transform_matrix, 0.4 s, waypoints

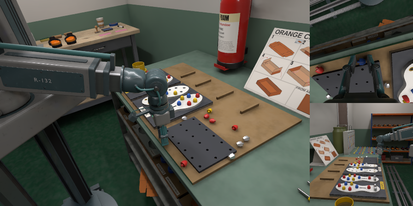R 459 243 29, 0 0 -100, -66 75 0, 31. Base. Camera 740 -208 525, -46 70 -54, 87 47 -12
matrix: -0.748 -0.663 -0.002 0.459 -0.663 0.748 -0.005 0.243 0.004 -0.003 -1.000 0.029; gripper: 0.031
base: 0.000 0.000 0.000

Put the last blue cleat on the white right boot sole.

matrix: -0.748 -0.663 -0.001 0.459 -0.663 0.748 -0.005 0.243 0.004 -0.003 -1.000 0.029; gripper: 0.000
